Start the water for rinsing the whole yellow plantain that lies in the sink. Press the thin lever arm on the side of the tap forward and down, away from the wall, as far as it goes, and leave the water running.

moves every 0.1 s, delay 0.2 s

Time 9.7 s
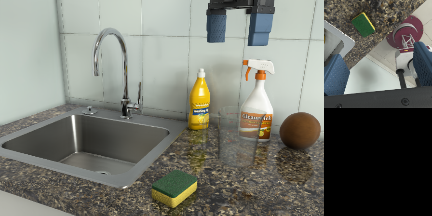C516 R533505378500600500549500413094e443419255

hold
R497503508501497500500
R492508521502492500500
R487514535503487499500
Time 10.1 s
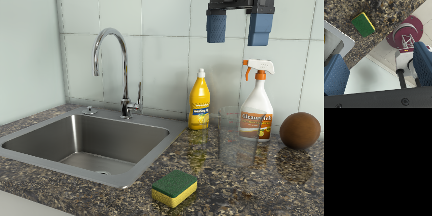C516 R532505379500600501551501414094e443419255

R483517544505484499500
R481519548506482499500
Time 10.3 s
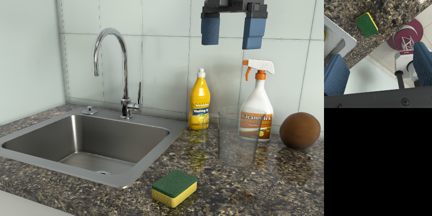C516 R529508386500600503558502419094e444420259

R481519550506482499500
R480520551505482499500
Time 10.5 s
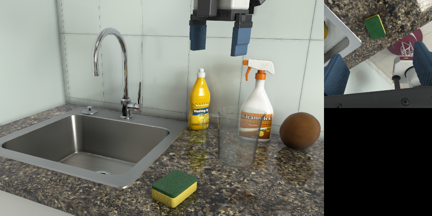C516 R525512396500600507568505427094e446421264

R480519550505481499500
R481520549506481499500
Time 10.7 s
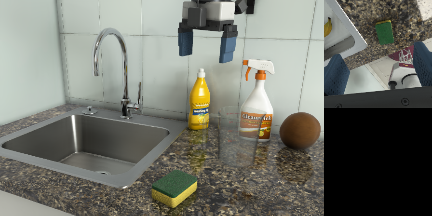C516 R521516407500599510577507437094e448422270

R480519550506482499500
R480520550506482499500
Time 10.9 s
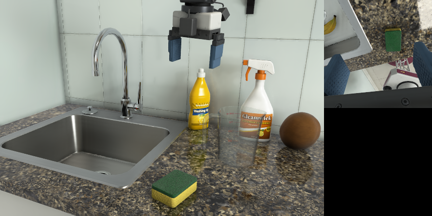C516 R516520417499599514586508449094e450424276

R480519550506481500500
R480519549505481500500
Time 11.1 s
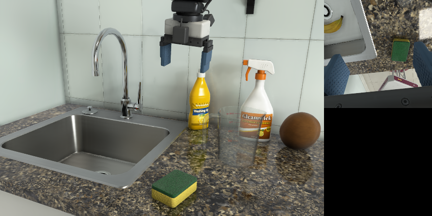C516 R512524428498598518592509461094e452426284

R481519550506482499500
R480519550506482499500
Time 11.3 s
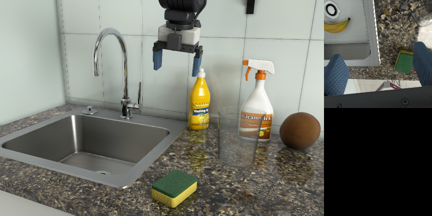C516 R507528438495598520596510474094e453429291

R481519549506482499500
R480519550506481499500
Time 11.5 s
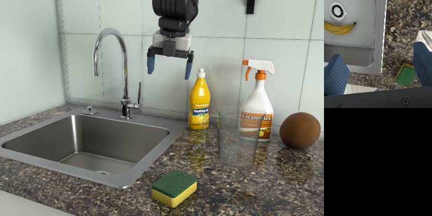C516 R503532448493597524599510488094e454432299

R480519550506481499500
R480519549505482499500
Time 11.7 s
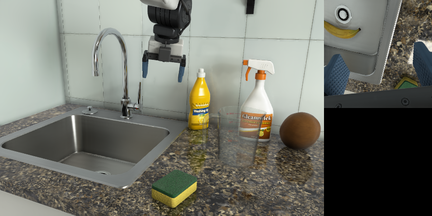C516 R498536459490596526599510502094e455435307

R481519549505482499500
R480519549506482500500
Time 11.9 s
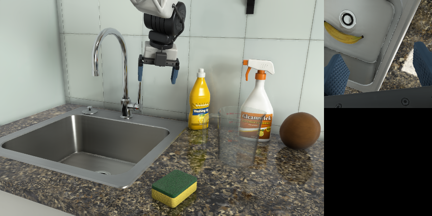C516 R494540469487595528598509516094e456439315

R479520549506482500500
R481518546506483499500
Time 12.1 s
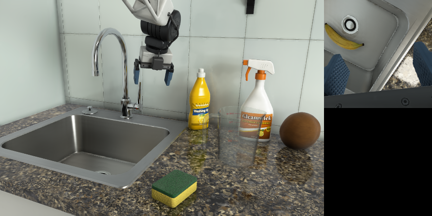C516 R489544480483594530595508529094e456444324

R483517542505484499500
R487513534504487500500
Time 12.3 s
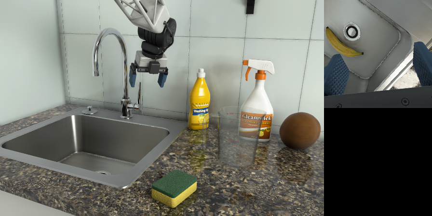C516 R485548490480593531591506541094e457449332

R491510525503491500500
R494504514502495500500
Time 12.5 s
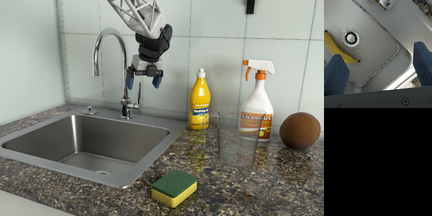C516 R482551497477592531586505551094e457454338

R497502505
hold
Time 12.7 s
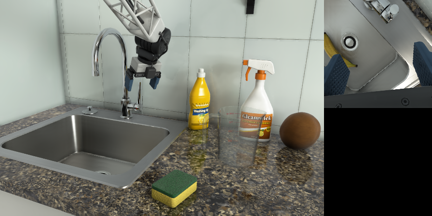C516 R480553500476592531584504554094e457456341

R500500500
hold
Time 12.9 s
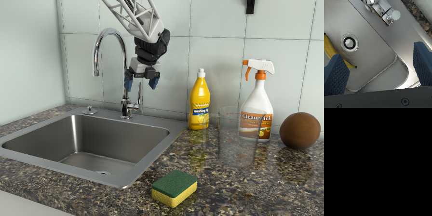C516 R480553501475592532584504555094e457456341

R498501506501496498500
R495503516503490496500
R489505522504486495500
R482506521503486496500
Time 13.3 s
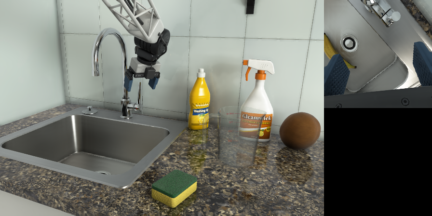C516 R479553503476592532581501558094e456458343

R481503512502491497500
R486503499501496498500
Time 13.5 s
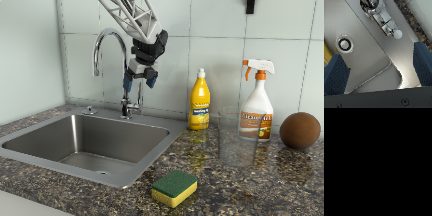C516 R476554507476592532575497567094e455460347

R490500489
R492501485
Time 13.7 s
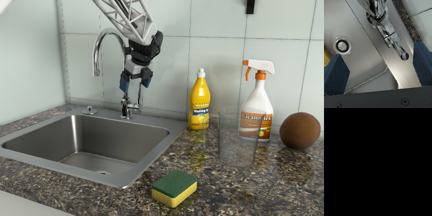C516 R473555509476592531571495570094e454460347

R492503483
R491504482
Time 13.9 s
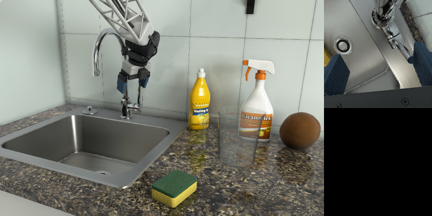C516 R471555506476592532570494571094e453458345

R492506482
R492508483
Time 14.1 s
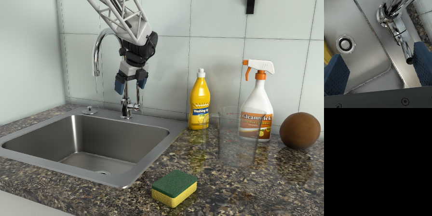C516 R469555503476592532571494571094e452456342

R493509485
R494509487
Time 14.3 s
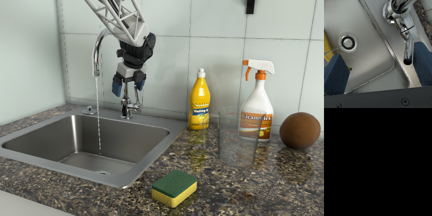C516 R468557499476592532571494571094e451454339

R496509489
R496508492
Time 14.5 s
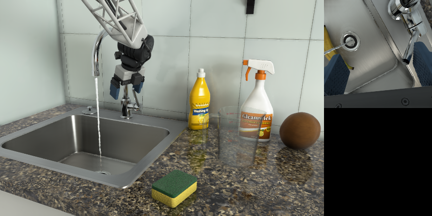C516 R466558496476592532571494571094e451453338

R496509492499500501500
R495510491
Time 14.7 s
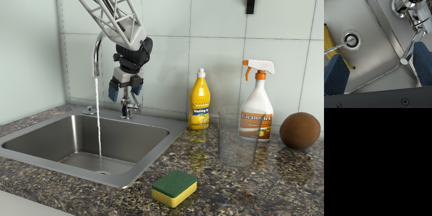C516 R466559495476591533570493571094e450453337

R494510490
R494510491
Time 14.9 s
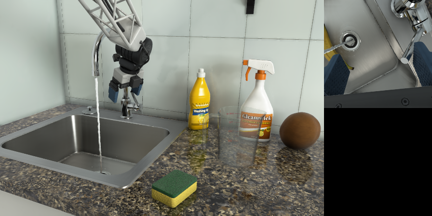C516 R466559495477591535570491571094e450452336

hold
hold
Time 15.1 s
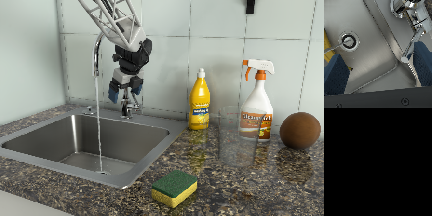C516 R466559495478591536570490571094e450452336

hold
hold
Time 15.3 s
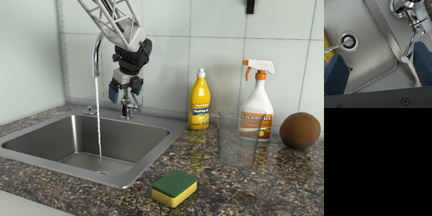C516 R466560495478591536570489571094e450452336

hold
hold
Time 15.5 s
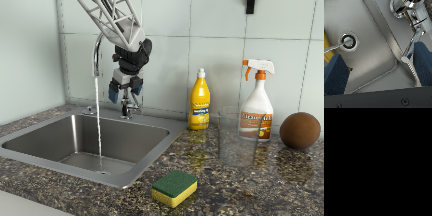C516 R466560495478591536570489571094e450452335

hold
R497500497
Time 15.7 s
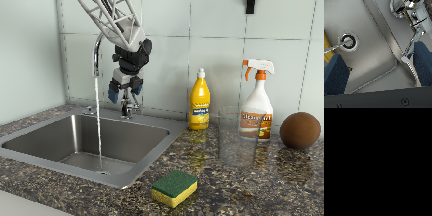C516 R466560495478591536570489571094e450452335

R500489502
R506473501
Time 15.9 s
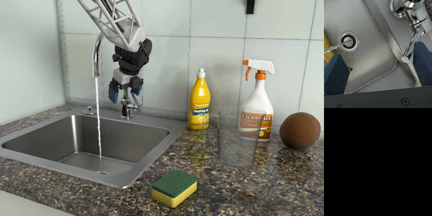C516 R466560495478591536570490571094e450452336

R515460497
R524461488
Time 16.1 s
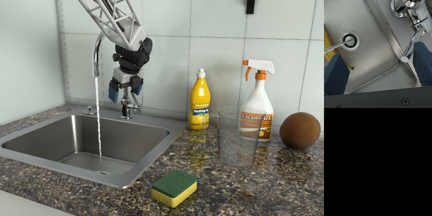C516 R466557495476591533570493571094e451452336

R528468482
R525478483
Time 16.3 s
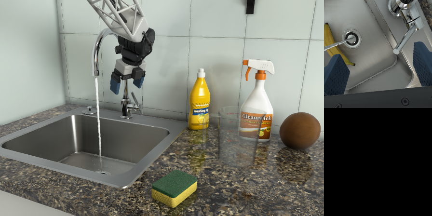C516 R470548494476592532571494571094e452449332

R519488487
R509496493
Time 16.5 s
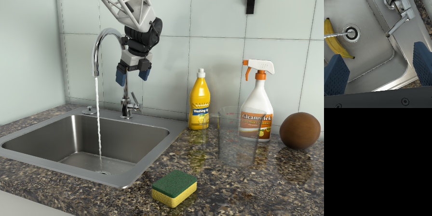C516 R476542490476592532571494571094e454447329

R503499498
hold
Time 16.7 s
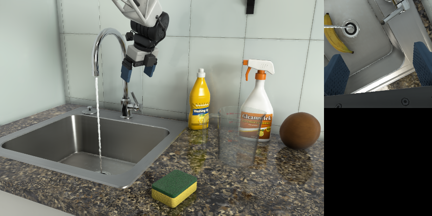C516 R480540488475592532571494571094e454446327

hold
R500500500
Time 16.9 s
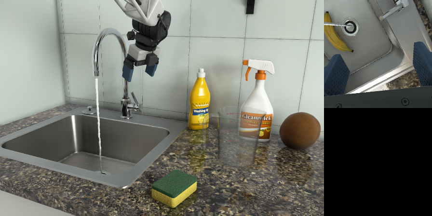C516 R480540487475592532571494571094e455446327

hold
hold
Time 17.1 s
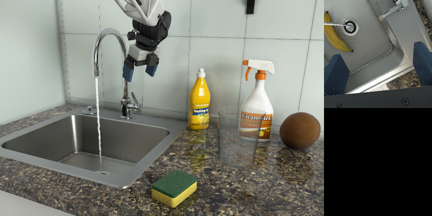C516 R480540487476592532571494571094e455446327

hold
hold
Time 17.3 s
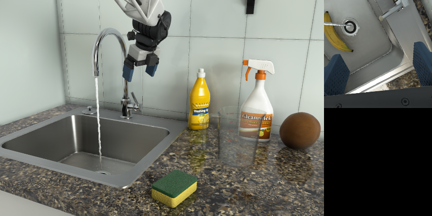C516 R480540487476592532571494571094e455446327

hold
hold
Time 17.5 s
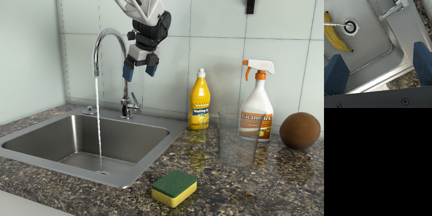C516 R480540487476592532571494571094e455446327

hold
hold
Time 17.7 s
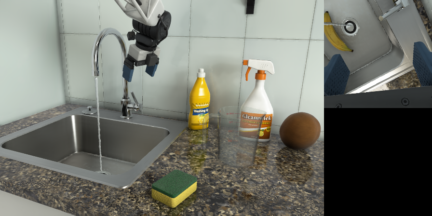C516 R480540487476592532571494571094e455446327

hold
hold
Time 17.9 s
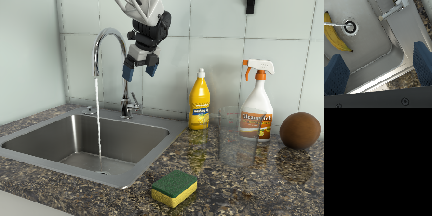C516 R480540487476592532571494571094e455446327

hold
hold
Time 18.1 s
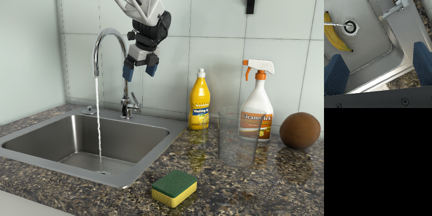C516 R480540487476592532571494571094e455446327

hold
hold
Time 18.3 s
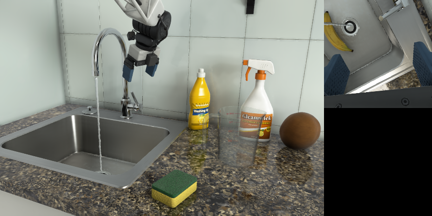C516 R480540487476592532571494571094e455446327

done
